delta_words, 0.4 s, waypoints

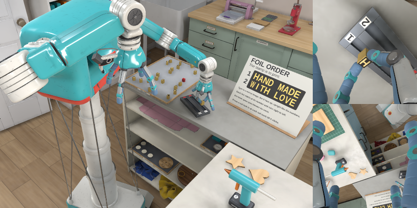R -69 466 696, 0 100 0, 37 0 93, 126, tips 0 -73 123, 72 0 123, 0 72 123, -72 0 123. L 251 917 1234, 0 100 0, -89 0 -45, 15, tips 0 14 123, 92 0 112, 0 -14 124, -92 0 112. Base. Camera 990, 0 61 79, 100 -1 0

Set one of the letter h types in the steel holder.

R right 0r500500500 L right 8 down 11 near 8 tipnear 1 close 14t500497498i501500500m500506498r500500500 B500500500
